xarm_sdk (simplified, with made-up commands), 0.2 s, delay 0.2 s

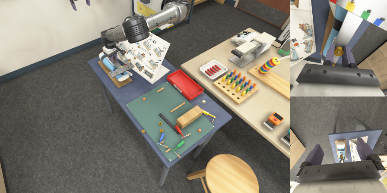R 380 -360 340, 0 0 -100, -100 -1 0, 94. L 408 26 139, 0 0 -100, 99 12 0, 25. Base. Camera 817 871 927, -38 -46 -80, -77 64 -1
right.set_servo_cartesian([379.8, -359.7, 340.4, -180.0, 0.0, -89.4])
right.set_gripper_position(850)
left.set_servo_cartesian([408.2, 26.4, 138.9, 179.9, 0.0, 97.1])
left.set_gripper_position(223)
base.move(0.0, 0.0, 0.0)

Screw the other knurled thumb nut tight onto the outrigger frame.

right.set_servo_cartesian([379.8, -359.7, 340.5, -180.0, 0.0, -89.4])
left.set_servo_cartesian([408.0, 26.3, 139.1, 179.9, 0.0, 96.1])
left.set_gripper_position(358)
base.move(-0.2, 0.0, 0.0)
